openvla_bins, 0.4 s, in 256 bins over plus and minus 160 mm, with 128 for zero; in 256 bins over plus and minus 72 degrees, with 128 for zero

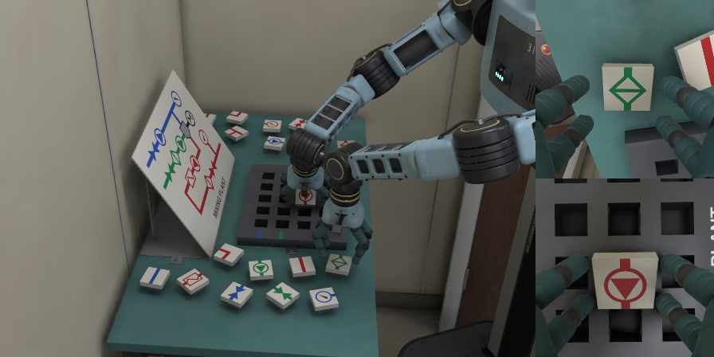R 91 40 1689, 5 49 87, 100 5 -8, 54, tips 19 -35 131, 19 35 131, -19 35 131, -19 -35 131. L 157 152 1488, 1 83 56, -96 -15 24, 53, tips 19 35 131, 19 -35 131, -19 -35 131, -19 35 131. Base. Camera 1808, -1 -83 -56

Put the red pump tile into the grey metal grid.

128 128 128 128 128 128 102 128 132 128 128 124 128 128 124 128 128 132 128 128 128 128 128 128 128 123 128 128 128 128 128 128 128 128 128 128 128 128 128 128 128
